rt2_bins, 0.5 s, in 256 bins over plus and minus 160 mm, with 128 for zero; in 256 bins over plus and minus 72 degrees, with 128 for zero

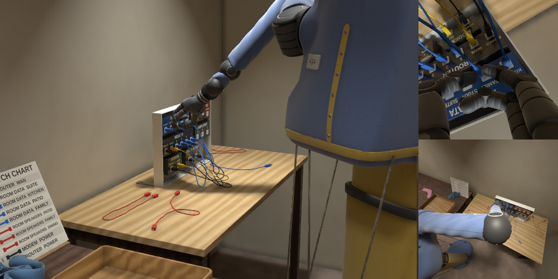R 160 -985 1098, 46 -57 -68, 88 23 40, 0, tips 0 -30 165, 15 -3 168, -15 -25 119. Base. Camera 1081 1088 1573, -45 -86 -23, -88 47 0

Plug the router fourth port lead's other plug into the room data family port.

0 121 139 128 128 128 128 254 128 128 128 128 128 128 128 128 128 128 128 128
